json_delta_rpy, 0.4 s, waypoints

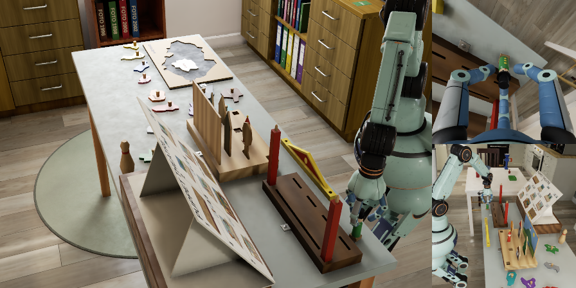R 329 335 941, 0 0 -100, -6 100 0, 38, tips 0 -26 147, 24 14 146, -24 14 147. Base. Camera 1045 1132 1878, -29 -76 -58, -94 35 1

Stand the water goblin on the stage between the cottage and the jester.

{"arm": {"position": {"x": 0.0, "y": -0.1, "z": -31.6}, "rotation": {"roll": 0.2, "pitch": -0.2, "yaw": -0.2}, "grip": 0.18, "thumb": {"thumb_x": 0.0, "thumb_y": 8.0, "thumb_z": 0.0}, "index": {"index_x": -4.0, "index_y": -2.7, "index_z": 0.0}, "middle": {"middle_x": 6.4, "middle_y": -3.7, "middle_z": 0.0}}, "base": {"forward": -0.5, "left": -0.3, "turn_left": 0.0}}
